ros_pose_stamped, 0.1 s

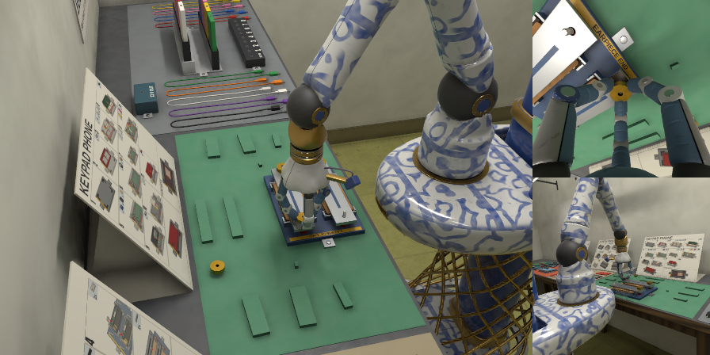R 412 72 53, 0 0 -100, 92 38 -1, 21, tips 0 -19 146, 15 8 146, -16 9 146. Base. Camera 662 822 768, -18 -77 -62, -97 23 -1
pose: {position: {x: 0.4121, y: 0.0718, z: 0.0528}, orientation: {x: -0.555, y: -0.832, z: 0.003, w: 0.001}}
gripper: {position: 0.0206}
thumb: {thumb_x: 0.0000, thumb_y: -0.0194, thumb_z: 0.1463}
index: {index_x: 0.0152, index_y: 0.0079, index_z: 0.1464}
middle: {middle_x: -0.0163, middle_y: 0.0088, middle_z: 0.1460}
base: {forward: 0.0000, left: 0.0000, turn_left: 0.000}

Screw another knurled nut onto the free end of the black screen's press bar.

pose: {position: {x: 0.4129, y: 0.0711, z: 0.0535}, orientation: {x: -0.740, y: -0.673, z: 0.003, w: 0.002}}
gripper: {position: 0.0060}
thumb: {thumb_x: 0.0000, thumb_y: -0.0035, thumb_z: 0.1385}
index: {index_x: -0.0055, index_y: -0.0018, index_z: 0.1342}
middle: {middle_x: 0.0022, middle_y: -0.0025, middle_z: 0.1349}
base: {forward: 0.0000, left: 0.0001, turn_left: 0.000}
